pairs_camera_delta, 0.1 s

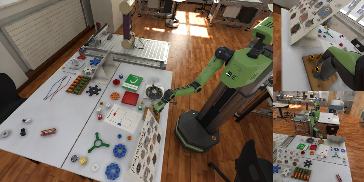R 191 200 1207, -3 67 74, -88 34 -34, 13, tips 15 27 124, 16 66 125, 6 44 74, -10 40 66. Base. Camera 1789, 3 -67 -74

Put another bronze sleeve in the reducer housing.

position x=+0 y=+3 z=+3 rotation rx=+0.1 ry=+0.1 rz=+0.1 grip=+1 thumb thumb_x=+0 thumb_y=+0 thumb_z=+0 index index_x=+0 index_y=+0 index_z=+0 middle middle_x=+0 middle_y=+0 middle_z=+0 ring ring_x=+0 ring_y=+0 ring_z=+0 | base forward=+0 left=+0 turn_left=+0.0
